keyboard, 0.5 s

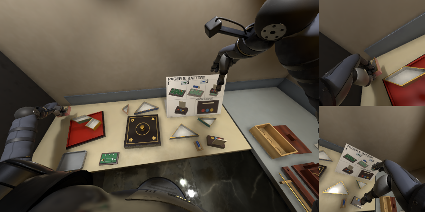R 210 231 332, 0 100 0, 19 0 98, 96, tips 15 -12 123, 21 106 124, 4 106 125, -13 107 122, -28 104 102. L -639 571 416, -7 98 16, 36 17 -92, 0, tips 14 -40 123, 23 -52 125, 5 -53 125, -10 -41 57, -22 -42 51. Base. Camera 678, 0 76 65, 100 0 0

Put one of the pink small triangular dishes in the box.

L> d78 f8 s34 e31
